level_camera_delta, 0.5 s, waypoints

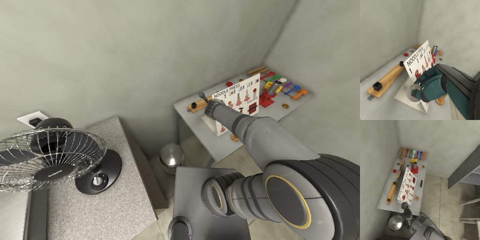R 170 481 432, -24 85 47, 89 0 46, 9, tips 13 28 104, 18 50 105, 4 50 105. Base. Head 3 54. Camera 737, 0 81 59, 100 0 0

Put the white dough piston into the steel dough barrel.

R507498500500501500491t502514496i499490496m500495498 B500500500 E499500
